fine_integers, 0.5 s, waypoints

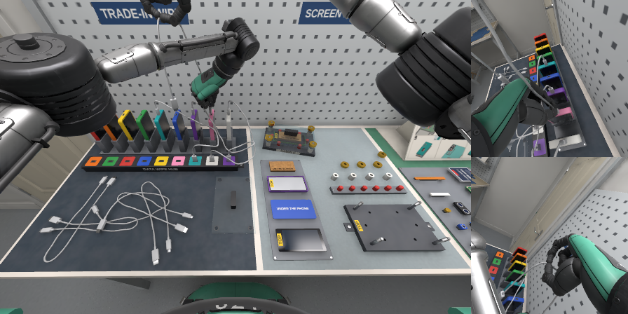R 559 154 414, 10 43 -89, 21 87 45, 0, tips 19 39 106, 21 51 108, 6 45 63, -10 43 56, -22 42 51. L 615 84 193, 30 -3 -95, 15 -99 8, 0, tips 17 -40 125, 21 -50 126, 6 -45 63, -10 -43 56, -22 -42 51. Base. Head 0 43. Camera 118 0 490, 67 0 -74, 0 -100 0
55914,15383,41445,3570,29880,7042,0,1903,3876,10649,2144,5114,10759,624,4478,6320,-1031,4330,5623,-2229,4212,5085,61539,8427,19340,30411,2532,4696,0,1687,-3966,12487,2076,-5014,12553,636,-4535,6290,-984,-4273,5601,-2184,-4183,5106,0,0,0,-7,7560

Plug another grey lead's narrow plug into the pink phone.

55914,15397,41398,2076,30241,7115,0,1828,4536,10341,2049,4573,10464,622,4480,6379,-1067,4201,5763,-2194,4215,5074,61404,8287,19508,30315,4938,4909,0,1643,-5397,12006,1919,-3695,11997,635,-4521,6335,-993,-4299,5635,-2151,-4187,5108,-3,32,-2,-1,7553
